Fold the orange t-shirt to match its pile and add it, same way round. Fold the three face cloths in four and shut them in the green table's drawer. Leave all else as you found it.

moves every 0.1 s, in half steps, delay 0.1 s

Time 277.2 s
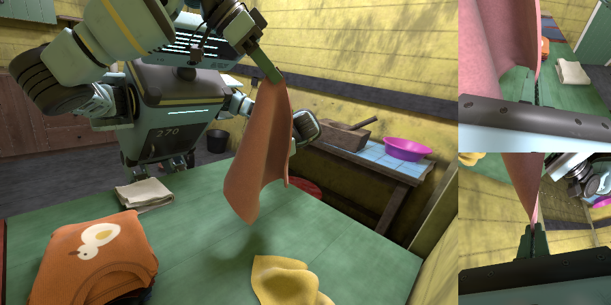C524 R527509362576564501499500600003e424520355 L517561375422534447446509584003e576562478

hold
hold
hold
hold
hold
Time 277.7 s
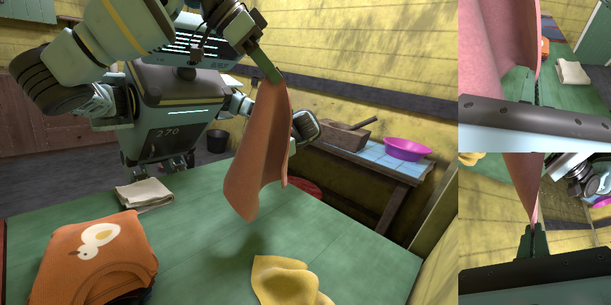C524 R527509362576564501499500600003e424520355 L517561375422534447446509584003e576562478

hold
hold
hold
hold
hold
R499500502500504500500 L502498501501500498500
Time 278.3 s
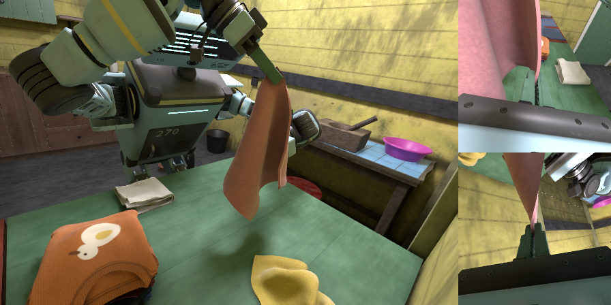C524 R527509362576564501499500600003e424520355 L517561375422534447446508584003e576562478

R499500502502508501500 L505498503502500496500
R499500502503512504500 L511496505504498496500
R499500502504516504500 L513496509505498494500
R499500502504522504500 L516494513506498492500
R499502502506526505500 L518494513506498492500
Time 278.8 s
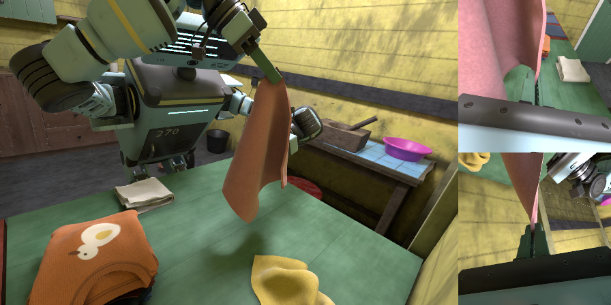C524 R526509362575566494510497599003e424518356 L520560377424539447446508583003e577559479

R498502504507526508500 L520492514508498493500
R498500504507526508500 L521492517509498491500
R498502504506528505500 L521492517508498488500
R497502505506528505500 L521492517508500488500
R496502504507528508500 L521492517509500491500
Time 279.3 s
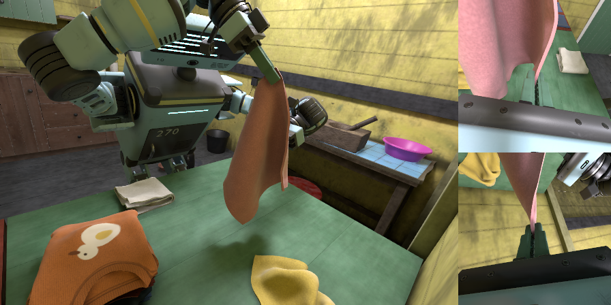C524 R526509363568571482533493594003e426514358 L525558381429548449445507583003e579554482

R497504505507528508500 L522492518509498491500e506472514
R497504505506528505500 L521492520509498491500e506470514
R496504507508528506500 L521490520509498491500
R496504507512526508500 L522492518510498489500
R496504507514526507500 L523490521508498488500
